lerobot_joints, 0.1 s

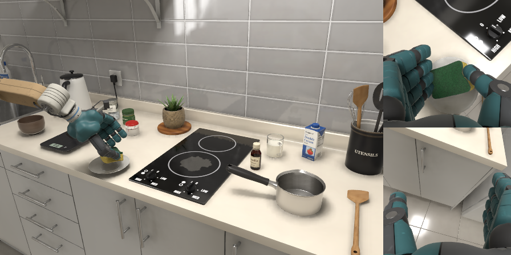R joints 20 34 84 76 -65 23, 640 -266 970, 54 63 -56, 83 -51 22, 156, tips 0 -96 181, 43 93 184, 14 93 184, -14 93 184, -43 93 184. L joints -19 74 136 -146 68 -48, 415 451 1002, 58 18 -79, 1 -98 -22, 59, tips 0 45 181, 43 -40 184, 14 -40 184, -14 -40 184, -43 -40 184. Torso joints 591. Camera 451 -596 1488, 22 90 -39, 97 -25 -3
{"right_j1.pos": 19.7, "right_j2.pos": 34.1, "right_j3.pos": 84.2, "right_j4.pos": 75.9, "right_j5.pos": -65.3, "right_j6.pos": 23.2, "right_grip.pos": 100, "right_thumb_x.pos": 0.0, "right_thumb_y.pos": -95.8, "right_thumb_z.pos": 180.6, "right_index_x.pos": 42.7, "right_index_y.pos": 92.9, "right_index_z.pos": 183.7, "right_middle_x.pos": 14.2, "right_middle_y.pos": 92.9, "right_middle_z.pos": 183.7, "right_ring_x.pos": -14.2, "right_ring_y.pos": 92.9, "right_ring_z.pos": 183.7, "right_little_x.pos": -42.7, "right_little_y.pos": 92.9, "right_little_z.pos": 183.7, "left_j1.pos": -18.6, "left_j2.pos": 74.3, "left_j3.pos": 135.8, "left_j4.pos": -146.1, "left_j5.pos": 67.6, "left_j6.pos": -47.9, "left_grip.pos": 38, "left_thumb_x.pos": 0.0, "left_thumb_y.pos": 45.0, "left_thumb_z.pos": 180.5, "left_index_x.pos": 42.7, "left_index_y.pos": -39.7, "left_index_z.pos": 183.6, "left_middle_x.pos": 14.2, "left_middle_y.pos": -39.7, "left_middle_z.pos": 183.6, "left_ring_x.pos": -14.2, "left_ring_y.pos": -39.7, "left_ring_z.pos": 183.6, "left_little_x.pos": -42.7, "left_little_y.pos": -39.7, "left_little_z.pos": 183.6, "t1.pos": 590.8}

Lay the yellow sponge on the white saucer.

{"right_j1.pos": 19.7, "right_j2.pos": 34.1, "right_j3.pos": 84.1, "right_j4.pos": 75.7, "right_j5.pos": -65.3, "right_j6.pos": 23.3, "right_grip.pos": 100, "right_thumb_x.pos": 0.0, "right_thumb_y.pos": -95.8, "right_thumb_z.pos": 180.6, "right_index_x.pos": 42.7, "right_index_y.pos": 92.8, "right_index_z.pos": 183.7, "right_middle_x.pos": 14.2, "right_middle_y.pos": 92.8, "right_middle_z.pos": 183.7, "right_ring_x.pos": -14.2, "right_ring_y.pos": 92.8, "right_ring_z.pos": 183.7, "right_little_x.pos": -42.7, "right_little_y.pos": 92.8, "right_little_z.pos": 183.7, "left_j1.pos": -22.4, "left_j2.pos": 73.6, "left_j3.pos": 136.1, "left_j4.pos": -148.5, "left_j5.pos": 66.2, "left_j6.pos": -46.6, "left_grip.pos": 35, "left_thumb_x.pos": 0.0, "left_thumb_y.pos": 42.2, "left_thumb_z.pos": 179.8, "left_index_x.pos": 42.7, "left_index_y.pos": -38.7, "left_index_z.pos": 183.2, "left_middle_x.pos": 14.2, "left_middle_y.pos": -38.7, "left_middle_z.pos": 183.2, "left_ring_x.pos": -14.2, "left_ring_y.pos": -38.7, "left_ring_z.pos": 183.1, "left_little_x.pos": -42.7, "left_little_y.pos": -37.8, "left_little_z.pos": 183.2, "t1.pos": 590.6}
